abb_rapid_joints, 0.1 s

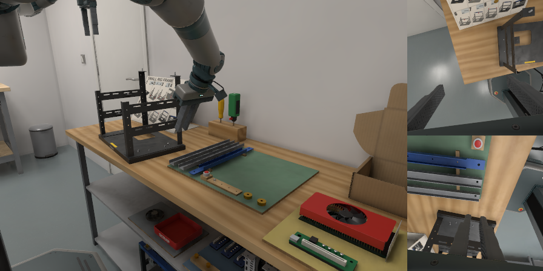R joints 85 69 -113 103 -65 51 -76, 503 -350 972, -4 51 -86, -100 -7 1, 18. L joints 108 68 -82 116 -72 109 -129, 472 399 1307, 0 0 -100, 0 -100 0, 128. Torso joints 865. Base. Camera 29 -1058 1219, 59 74 -31, 78 -63 0
T_ROB_R: MoveAbsJ [85.0,69.2,-113.1,102.6,-64.9,51.5,-76.4], vmax, fine, tool0;
T_ROB_R: g_MoveTo 17.9;
T_ROB_L: MoveAbsJ [108.4,68.1,-81.6,116.0,-72.0,109.5,-128.5], vmax, fine, tool0;
T_ROB_L: g_MoveTo 128.0;
Set_torso [865.3];
Set_base [0.0,0.0,0.0];

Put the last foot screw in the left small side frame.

T_ROB_R: MoveAbsJ [82.1,69.0,-114.7,91.3,-58.3,53.0,-91.1], vmax, fine, tool0;
T_ROB_L: MoveAbsJ [108.9,67.9,-81.4,115.6,-71.5,110.0,-128.5], vmax, fine, tool0;
Set_torso [860.2];
